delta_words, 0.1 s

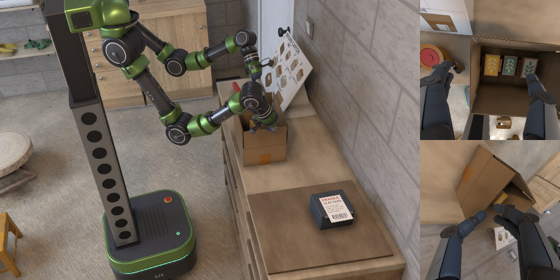R 134 964 1311, 0 78 63, -75 -42 51, 11, tips 0 -15 145, 12 14 147, -12 13 146. L 144 964 1562, 21 98 3, 11 0 -99, 126, tips 0 75 145, 12 -73 147, -12 -74 147. Base. Camera 1193, -5 61 79, 100 8 0

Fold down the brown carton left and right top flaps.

R left 14 down 55 near 19 tipaway 1 cw 6 tipleft 5 open 1t500500500i500500500m500500500 L right 0t500501500i500500500m500500500 B500500500
